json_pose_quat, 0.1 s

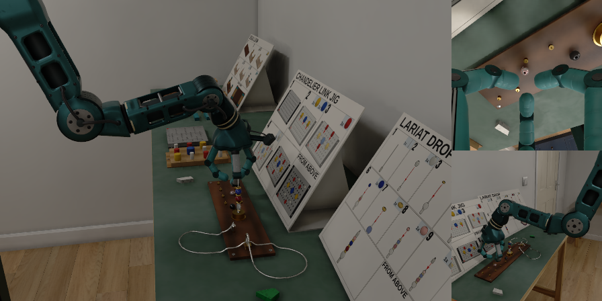R 511 70 45, -1 0 -100, -87 -50 1, 21, tips 0 -19 136, 16 9 137, -16 9 136. Camera 344 -913 505, 14 92 -35, 99 -16 -2
{"arm": {"position": [0.511, 0.070, 0.045], "rotation": [0.003, 0.865, -0.502, -0.002], "gripper": 0.021, "thumb": [0.000, -0.019, 0.136], "index": [0.016, 0.009, 0.137], "middle": [-0.016, 0.009, 0.136]}}

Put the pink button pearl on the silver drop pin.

{"arm": {"position": [0.511, 0.072, 0.032], "rotation": [0.000, 0.866, -0.501, 0.000], "thumb": [0.000, -0.018, 0.136], "middle": [-0.017, 0.009, 0.136]}}
